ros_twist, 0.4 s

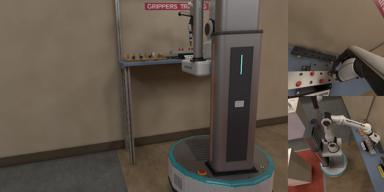R 580 -11 1002, 5 0 -100, 94 -35 4, 0, tips 31 52 178, 30 79 176, 8 57 91, -14 53 83, -30 53 78. Base. Camera -1203 552 934, 97 -7 -21, -9 -100 -5

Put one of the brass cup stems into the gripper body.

twist: {linear: {x: -0.037, y: -0.141, z: -0.045}, angular: {x: 0.00, y: 0.00, z: 0.00}}
gripper: {position: 0.000}
thumb: {thumb_x: 0.000, thumb_y: 0.000, thumb_z: 0.000}
index: {index_x: 0.000, index_y: 0.000, index_z: 0.000}
middle: {middle_x: 0.000, middle_y: 0.000, middle_z: 0.000}
ring: {ring_x: 0.000, ring_y: 0.000, ring_z: 0.000}
little: {little_x: 0.000, little_y: 0.000, little_z: 0.000}
cmd_vel: {linear: {x: 0.000, y: 0.000}, angular: {z: 0.000}}
